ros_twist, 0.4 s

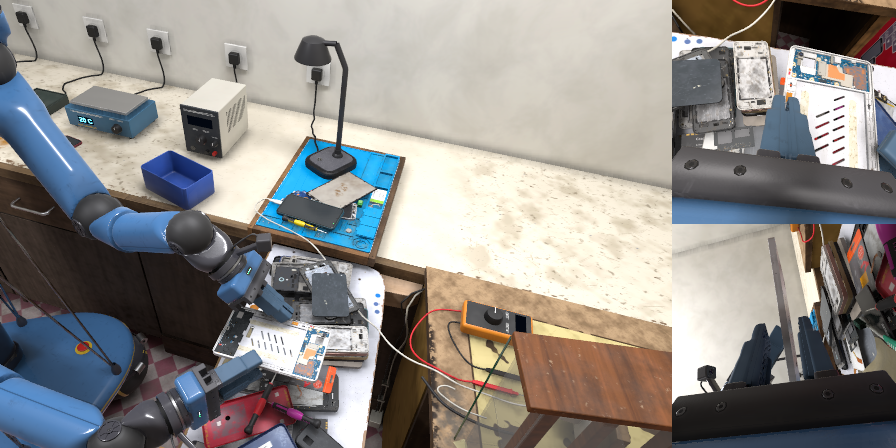R 762 -72 133, 59 81 -2, -4 0 -100, 30. L 776 39 149, 74 1 -67, 3 -100 1, 2. Camera 960 -459 838, -15 74 -66, 96 27 8

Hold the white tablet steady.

right_twist: {linear: {x: 0.005, y: 0.006, z: 0.000}, angular: {x: 0.00, y: 0.00, z: 0.00}}
right_gripper: {position: 0.000}
left_twist: {linear: {x: 0.000, y: 0.000, z: 0.000}, angular: {x: 0.00, y: 0.00, z: 0.00}}
left_gripper: {position: 0.000}
